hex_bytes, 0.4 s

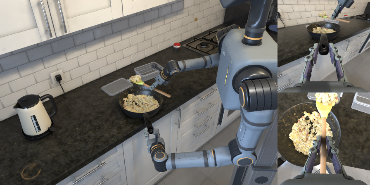R 53 857 1232, -46 80 39, 65 0 76, 15. L 25 887 886, -15 16 97, 99 0 16, 30. Camera 999, -2 59 81, 100 4 0

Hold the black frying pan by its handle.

91F9F58CF6B67E59D5FFF8007FD803800800800FFF
